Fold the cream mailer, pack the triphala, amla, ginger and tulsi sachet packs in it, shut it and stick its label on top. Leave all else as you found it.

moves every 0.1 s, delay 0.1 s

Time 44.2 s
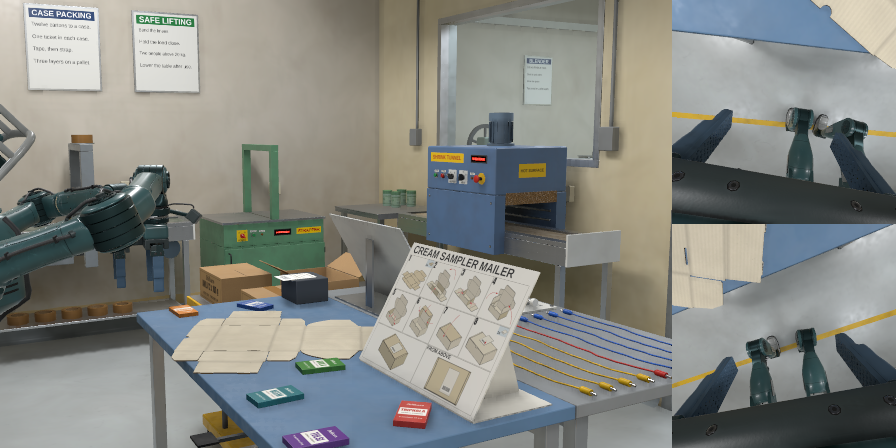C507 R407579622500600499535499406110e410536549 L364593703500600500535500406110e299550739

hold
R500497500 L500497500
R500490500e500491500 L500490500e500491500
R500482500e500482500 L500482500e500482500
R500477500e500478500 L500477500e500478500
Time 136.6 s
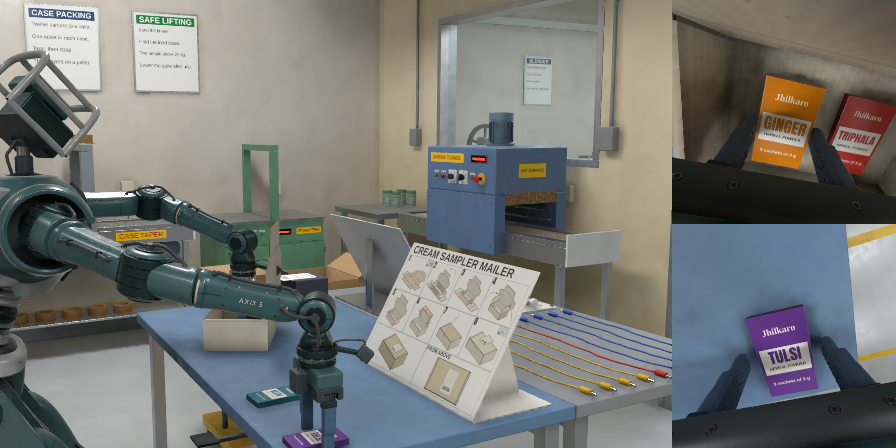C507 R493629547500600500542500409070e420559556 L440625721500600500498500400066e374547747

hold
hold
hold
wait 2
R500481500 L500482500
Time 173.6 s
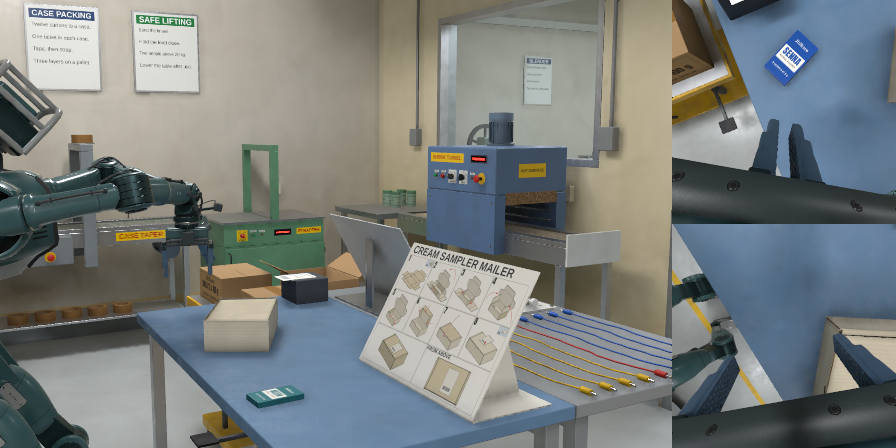C507 R400596736500600500596500527105e385533663 L411595791540591513482521404017e326529817

L535504511523519494505
L535504511523519493500
L536504510523519493504e518501483
L536504510524519494500
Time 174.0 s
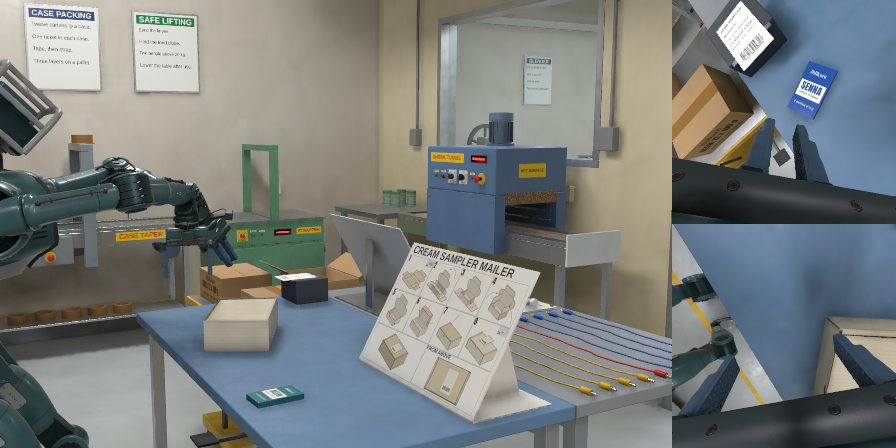C507 R400596736500600500596500527105e385533663 L426597796553579530461554426026e334530810

L535503510524519493504
L535504511523519493500e512517491
L533504510521518494500e509523495
L520503505513511496500e505518498
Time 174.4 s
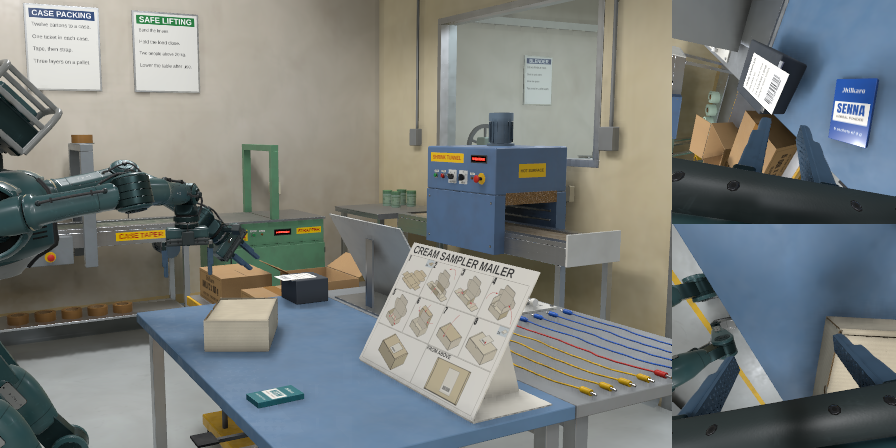C507 R400596736500600500596500527105e385533663 L442598801568562538450578463030e340536805

L506501502505504498500
hold
hold
hold
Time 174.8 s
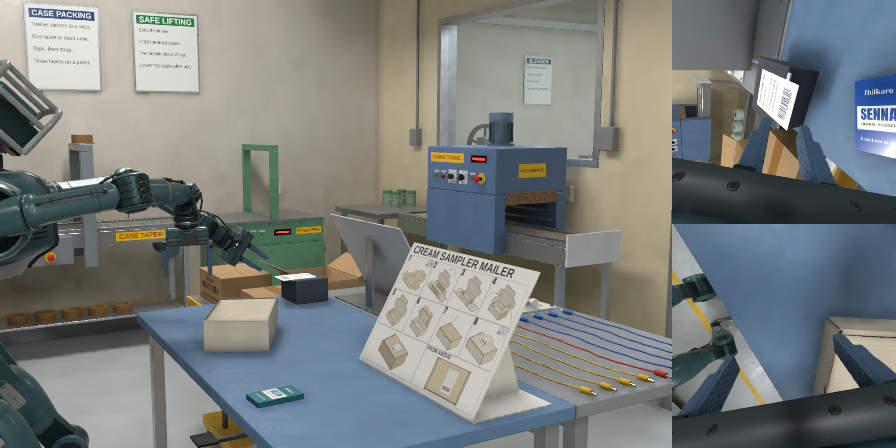C507 R400596736500600500596500527105e385533663 L445599802572557539449582473030e341538805

hold
L503511503504500492497
L507521505509499483495
L511525506510500480500
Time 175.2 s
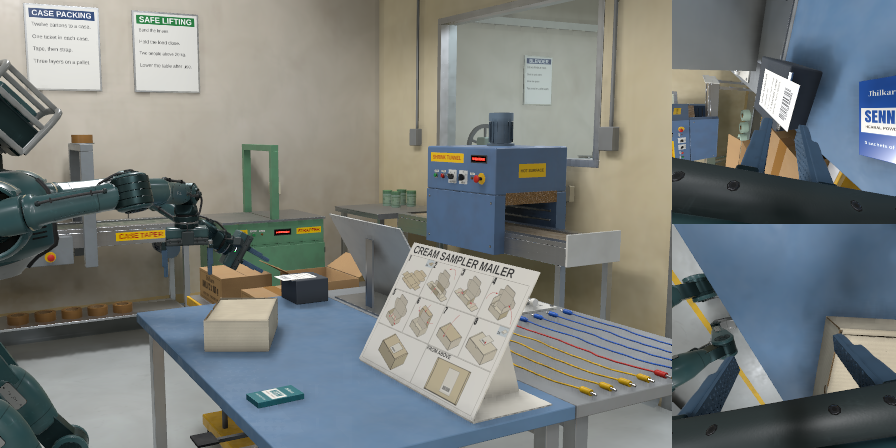C507 R400596736500600500596500527105e385533663 L446603803578545543460589479025e341544805

L515521506509501480500
L516514507506500486500
L518508508503500493497
L519504509502500496500e508512483
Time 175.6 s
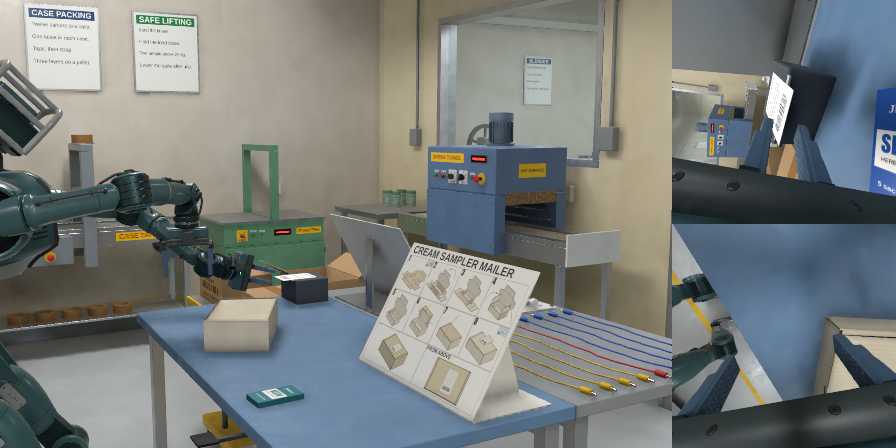C507 R400596736500600500596500527105e385533663 L453610807586524546479597489022e345558800

L518504508502500497478e509510481
L511502505e504507489
hold
hold
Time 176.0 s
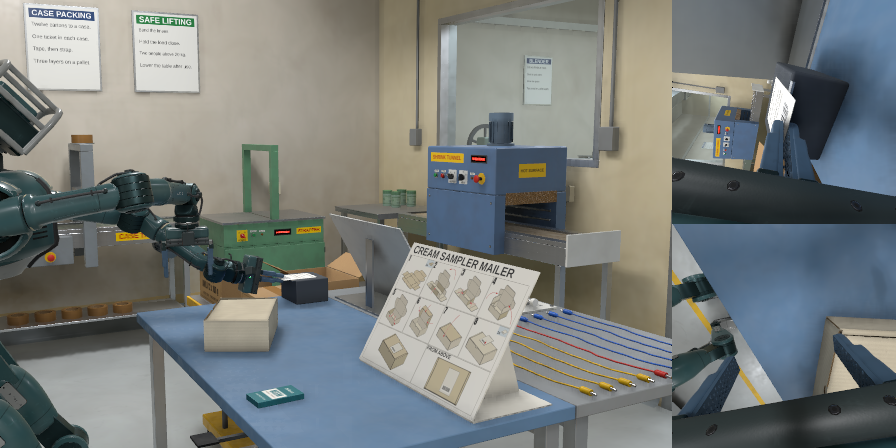C507 R400596736500600500596500527105e385533663 L458610809586520547483598491000e347561795

hold
hold
hold
hold
R513498481500502499485 L498494500
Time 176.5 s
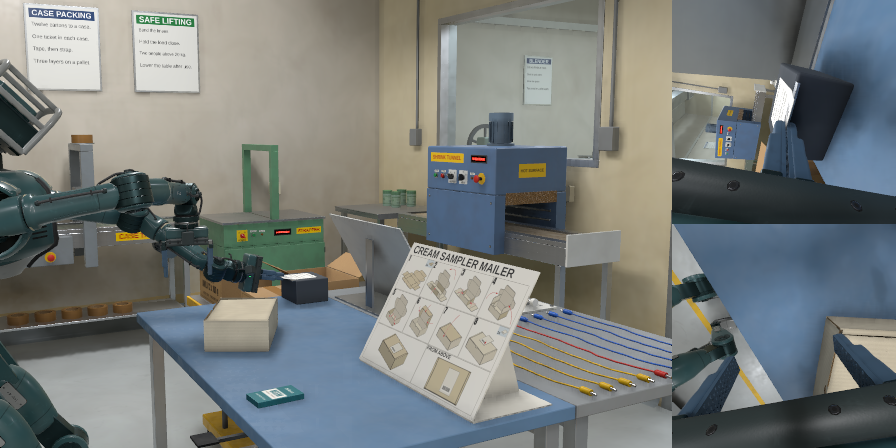C507 R400596736500600500596500527105e385533663 L458610809586519547483598491000e347561795

R526497461500505497470 L496482499
R531495452501506496500 L495466498
R530495453501505496460e501494460 L495460494e495470514
R530496454500505497460e498494463 L492467479500503500500e495472510
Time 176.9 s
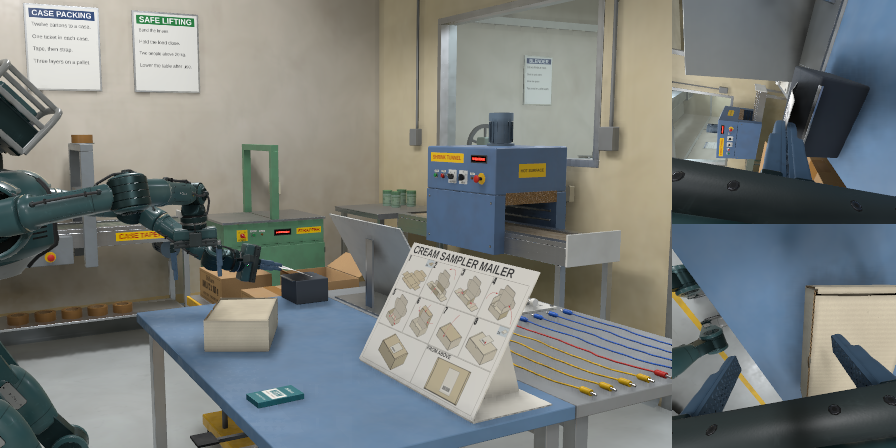C507 R413594718505600501598495520093e387531646 L456598808586520546482598491000e345552800

R530496454500505497460e497497466 L488477462500506500500e496479506
R530497453500505496461 L486489449500507501500e500487500
R530496454500506496460 L486497443500508500500e503493495
R530496454500506497464 L486502440500508500500e506499491
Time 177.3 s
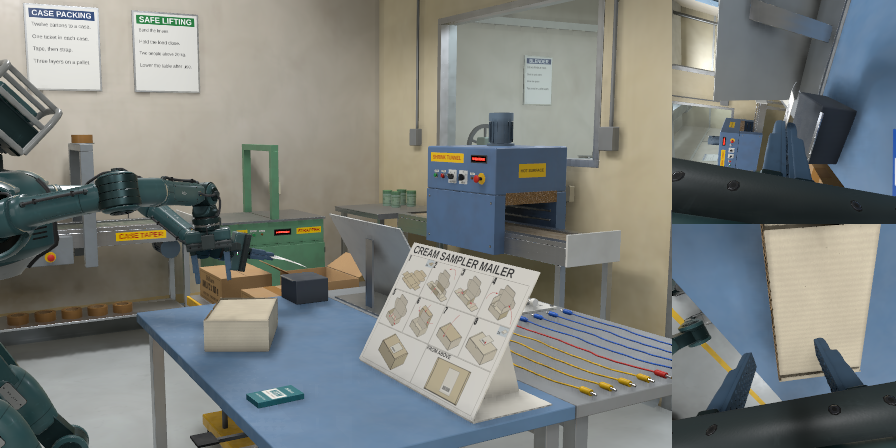C507 R426593698510599501599490512057e386531631 L451592787591521537481598493000e345545801

R530496454500505497460 L485502441500508500500e507499488
R529497454500505496467 L485502441500509500500e508500487
R530496454500505496461 L485502441500509500500e509500484
R530495454500505496500 L485501441500508500500e511501480
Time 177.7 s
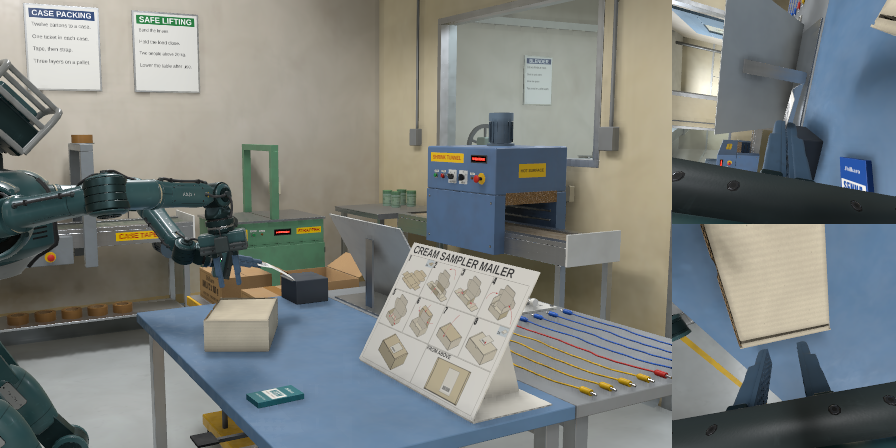C507 R440591678516599501599484504021e383531620 L445592760595521525480598495000e349545795

R527497457500505497500 L485502440500508500500e511503478
R516498474500504498500 L485501440500509500500e511502476
R505500492 L485502441500509500500e511504474
L485502442500508500500e511504472
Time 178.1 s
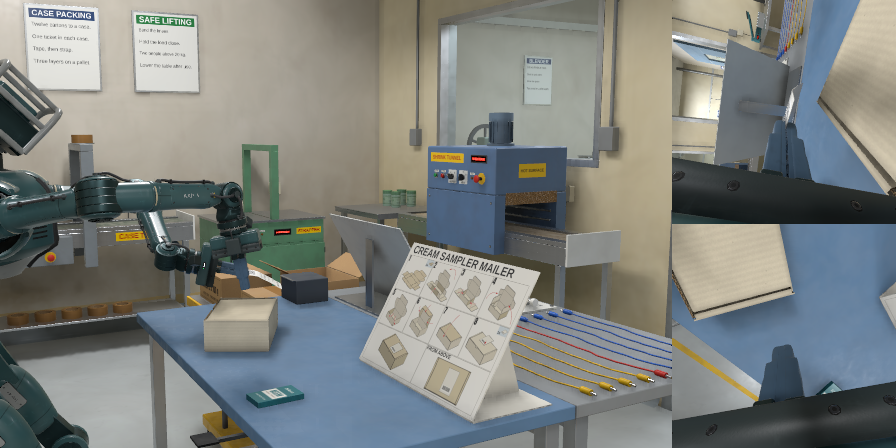C507 R448590666519598500598481498000e382532616 L439593733597521513479598498000e354546785

R500500501 L484502441500508500500e509504471
L485501441500509500500e508505469
L486501445500508500500e506504471
L491500467500505500500
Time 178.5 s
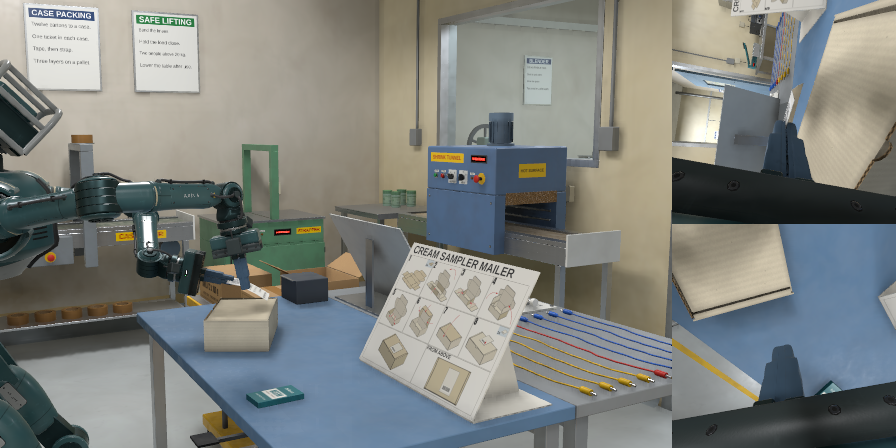C507 R448590666519598500598481498000e382532616 L433593708598521500479598500000e358548771

L497501489
hold
hold
R501504517500499499500 L499505500
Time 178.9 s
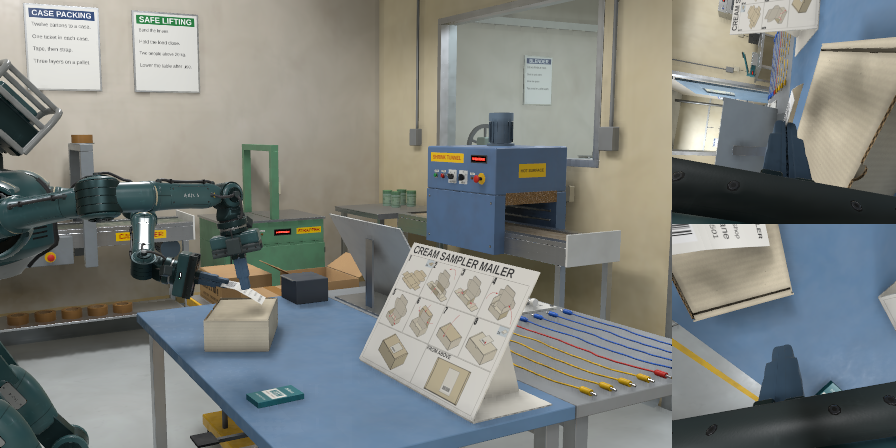C507 R448590666519598500598481498000e382532616 L433594705598521499479598501000e358549769

R503508535 L497511500
R504510543500500499500 L497514501
R504509543500500498500 L497514501
R503511542500500498500 L497514500
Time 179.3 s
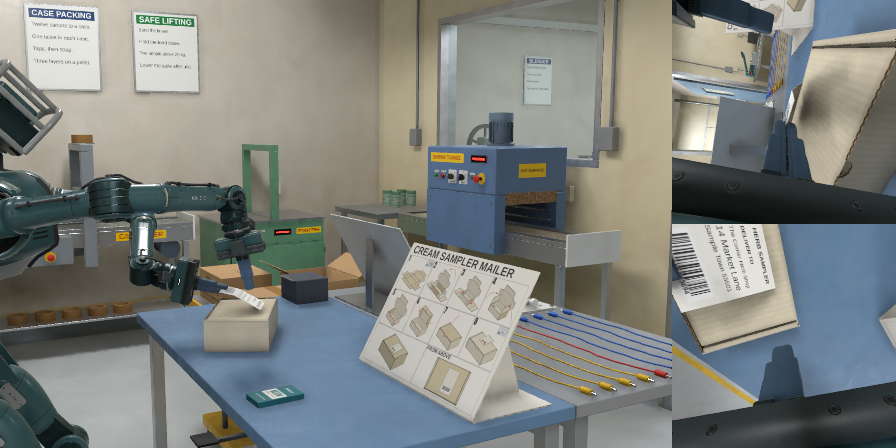C507 R449594683521598500598479499000e386534629 L431599705598521499479598501000e358552769

R503513540e507505535 L497513500
R502517533500500499500 L498514500500499500500
R501520527 L498513500e500508494
R501523522 L498512500e500505495
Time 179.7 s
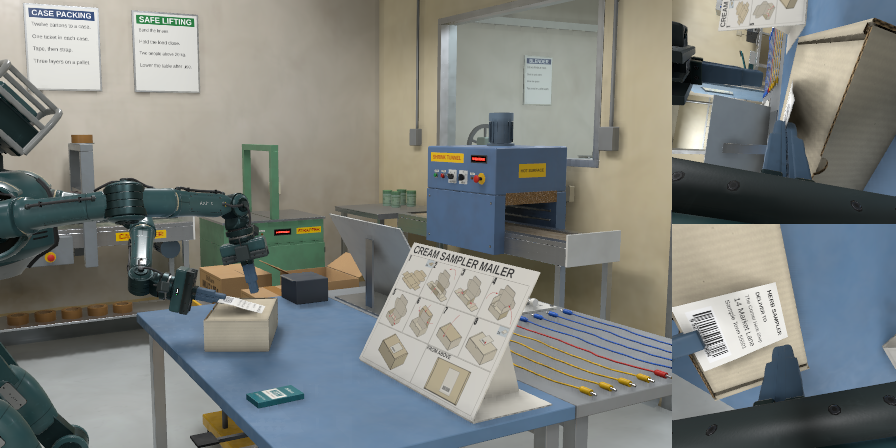C507 R450601698522598500598478499000e388538643 L430605705598521500479598501000e358556767

R501522518 L498510500
R500518511 L499507500
R500513504
R500511501
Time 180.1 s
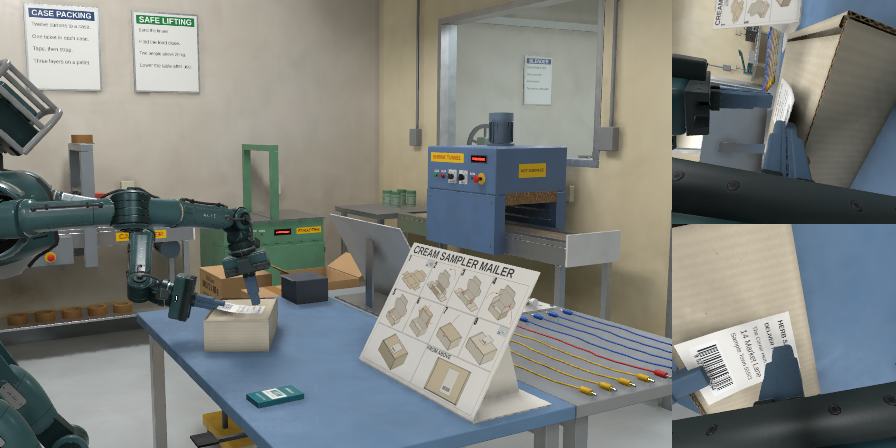C507 R450609703522598500598478499000e389542648 L430608705598521500479598501000e358558767

R500511500
R500507500
hold
hold
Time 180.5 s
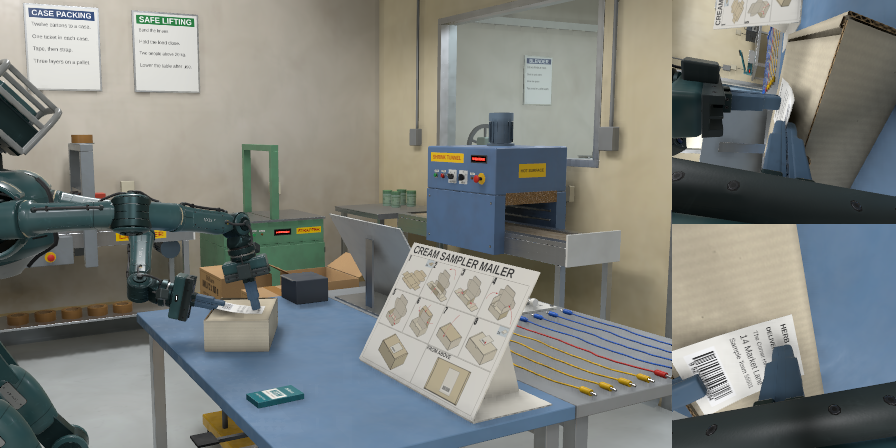C507 R450611704522597500597478499000e389544648 L430608705598521500479598501000e358558767

hold
hold
L500501500
hold
hold
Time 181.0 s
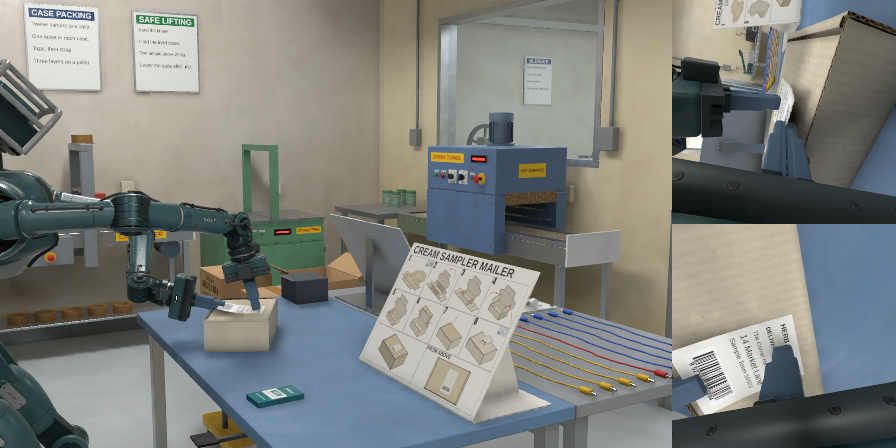C507 R450611704522597500597478499000e389544648 L430608705598521500479598501000e358558767

hold
L501499500500500500514
R501505500 L501498500
L500498500
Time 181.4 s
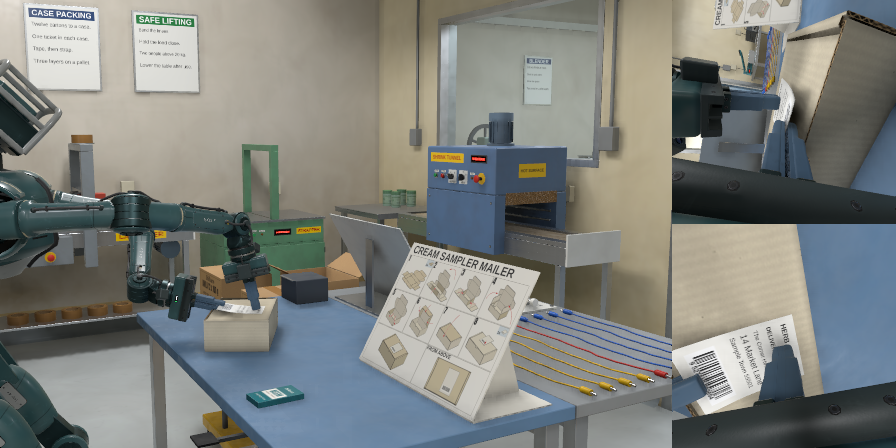C507 R450611704522597500597478499000e389544649 L430607705598521500479598501010e358558767

L498501500
L487501501
L475501501500500500503
L473500502
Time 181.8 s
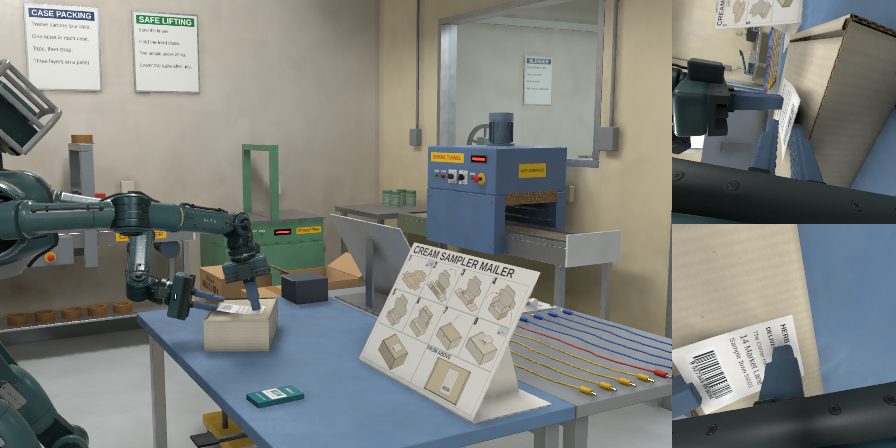C507 R450611704522598500598478499000e389544649 L426607705598520500480598501016e357558768

L474502501500500501514e500498503
L483507500e500500501
R500504499 L495508500500500500515
L503507501500500500500
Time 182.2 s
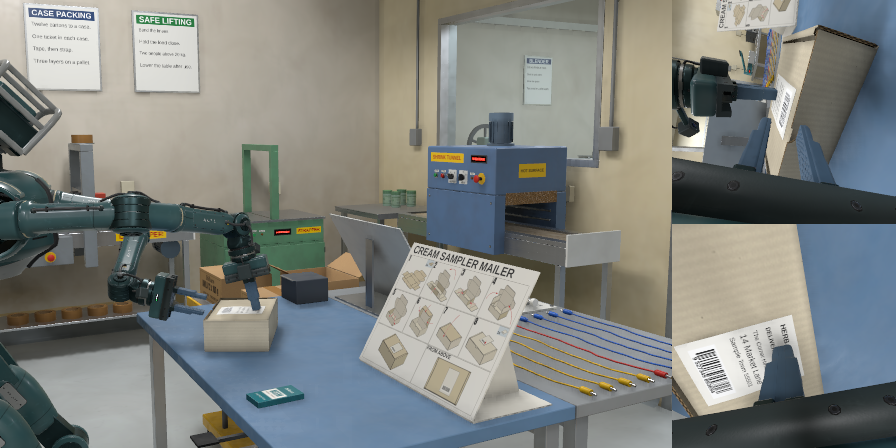C507 R450611704522597500597478499000e389544649 L417608705598521499479598500035e357559769

L506506500
L510504500
L511502499
R498504500500500501500 L507500500
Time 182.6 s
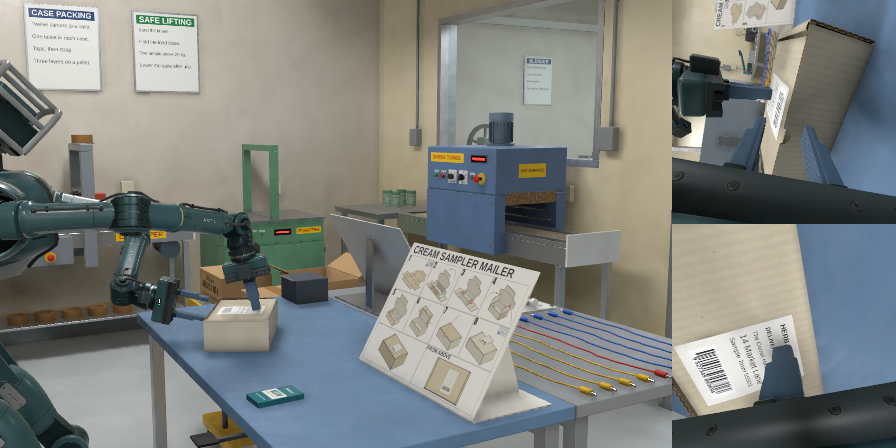C507 R450611704522597500597478499000e389544648 L421610705598521499479598500040e357560768

R494505500500500503500
R487505500500500505500 L501500500
R481506500500500508500
R476506501500499510500
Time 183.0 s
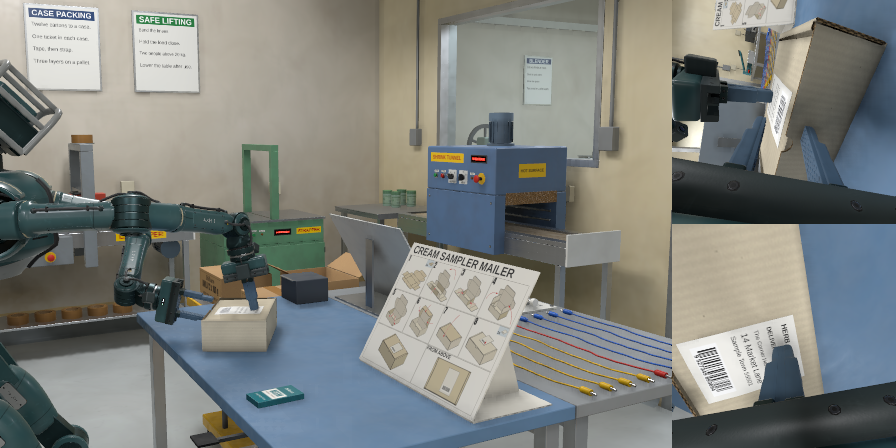C507 R447611704519598500598481499000e389544647 L421610705598521499479598500040e357560768

R472507501500499512500e500500497
R472507501500500512500
R471506501500500512500
R474506501500499511500
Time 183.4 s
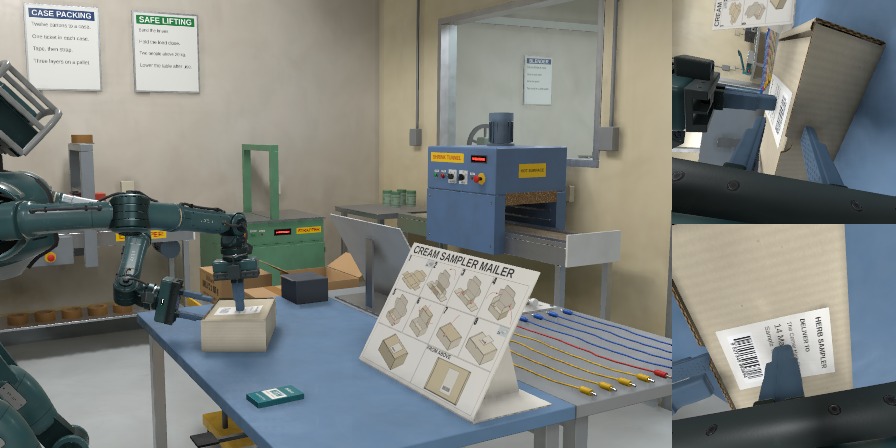C507 R436612704504600500600496498000e389544645 L421610705598521499479598500041e357560768

R478505500500499510500
R483505500500500507500
R487505500500500505500
hold
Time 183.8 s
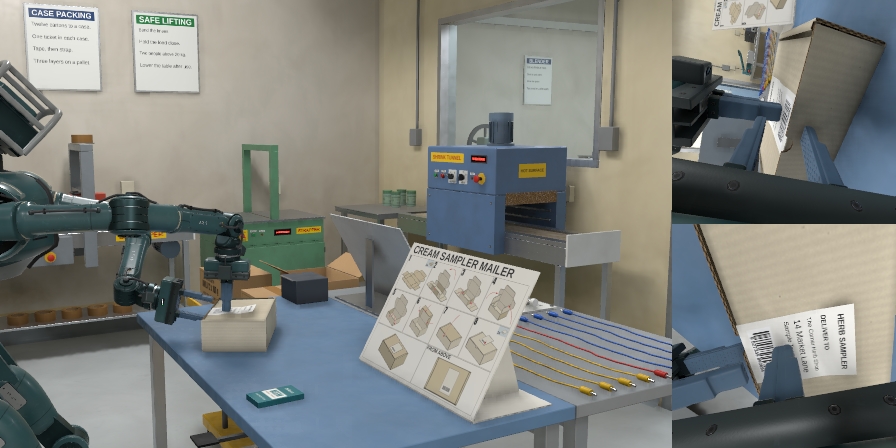C507 R429612704494600501600506499000e389544644 L421610705598521499479598500040e357560768

hold
hold
R496487500 L494492501500500500503
R496470497499499502513 L487482502500500500511
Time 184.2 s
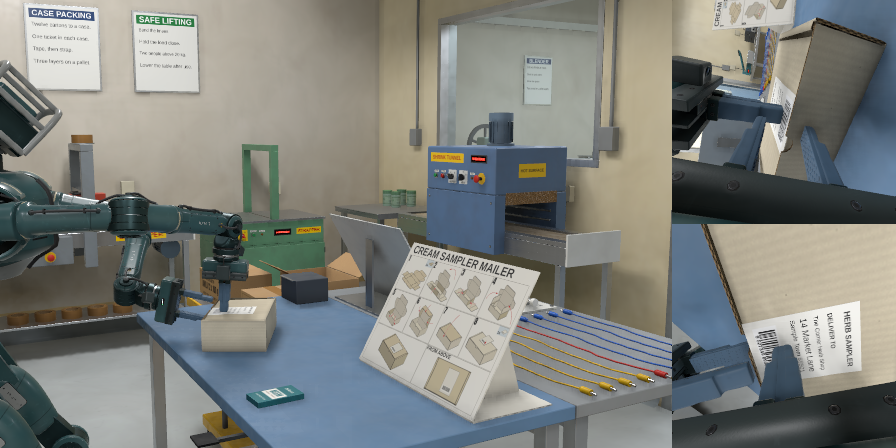C507 R428612704493600501600507499000e389544643 L421610705598521499479598500041e357559769

R502461484500500500500e497478485 L489468508e500476513
R505465469500500498527 L497460518500500500505e498469522
R506475459500500497500 L501466534e493471535
R506484456500500497525 L502478546500500500503
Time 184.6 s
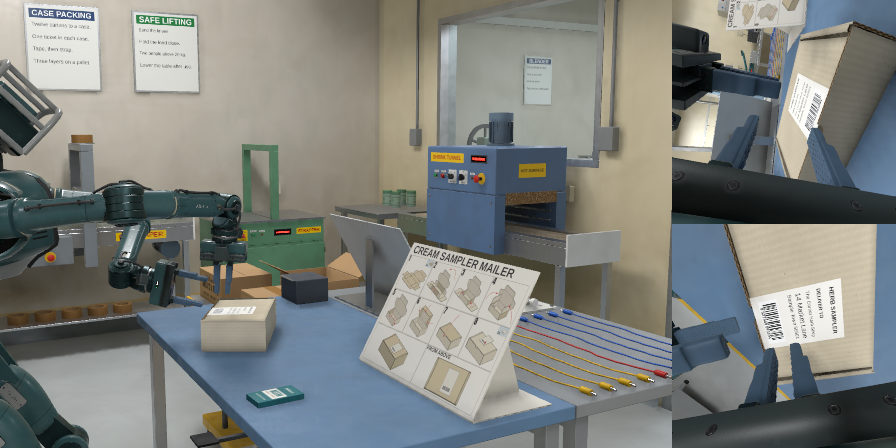C507 R430597694494600500600506499025e387535633 L417595711598521499479598500057e356547780

R507488456499500497500 L502485547
R507489456499500497522 L502488540e484484534
R507489456500500497500 L501493523
R507490459500500498500
